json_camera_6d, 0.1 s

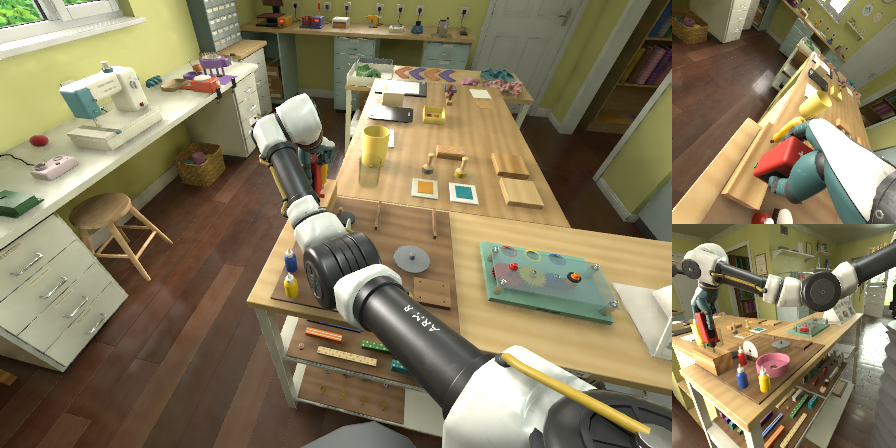R -63 -131 768, -1 73 68, 21 -66 72, 36, tips 15 21 124, 23 72 125, 6 72 125, -10 40 59, -21 39 53. Base. Head -23 42. Camera 617, 0 -73 -69
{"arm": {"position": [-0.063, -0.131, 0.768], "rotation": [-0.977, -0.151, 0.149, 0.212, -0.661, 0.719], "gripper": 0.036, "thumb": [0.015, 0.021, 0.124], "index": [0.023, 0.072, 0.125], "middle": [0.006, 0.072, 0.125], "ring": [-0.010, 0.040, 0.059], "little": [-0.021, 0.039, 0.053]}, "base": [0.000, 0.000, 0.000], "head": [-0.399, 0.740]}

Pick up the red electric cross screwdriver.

{"arm": {"position": [-0.062, -0.150, 0.751], "rotation": [-0.977, -0.150, 0.151, 0.213, -0.664, 0.717], "gripper": 0.021, "thumb": [0.016, 0.046, 0.117], "index": [0.022, 0.058, 0.122], "middle": [0.006, 0.060, 0.121], "ring": [-0.010, 0.041, 0.058], "little": [-0.021, 0.040, 0.052]}, "base": [0.000, 0.000, 0.000], "head": [-0.399, 0.739]}
